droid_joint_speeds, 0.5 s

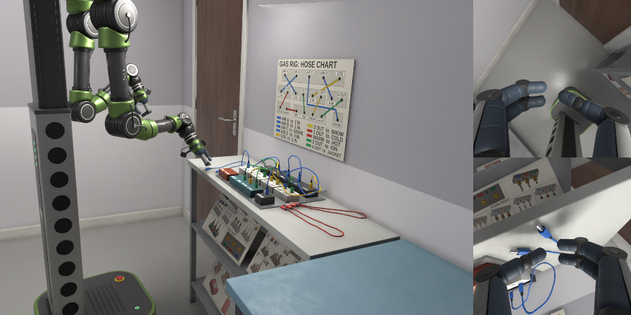R joints -27 -2 93 -39 -89 -29, 529 -108 882, 63 6 -78, 27 92 29, 15, tips 0 -17 129, 12 15 130, -12 16 131. L joints 26 -14 140 27 -109 100, 358 341 1058, 11 33 -94, 48 -84 -24, 16, tips 0 17 130, 12 -16 131, -12 -16 130. Torso joints 744. Base. Camera -301 -1566 1334, 54 80 -24, 83 -55 3

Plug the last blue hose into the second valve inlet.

[-0.01, 0.03, -0.15, 0.00, 0.05, 0.12, 0.88, 0.000, 0.000, 0.000, 0.000, 0.000, 0.000, 0.000, 0.000, 0.000, 0.00, 0.00, 0.00, 0.00, 0.00, 0.00, 0.87, 0.000, 0.000, 0.000, 0.000, 0.000, 0.000, 0.000, 0.000, 0.000, 0.000, 0.000, 0.000, 0.000]
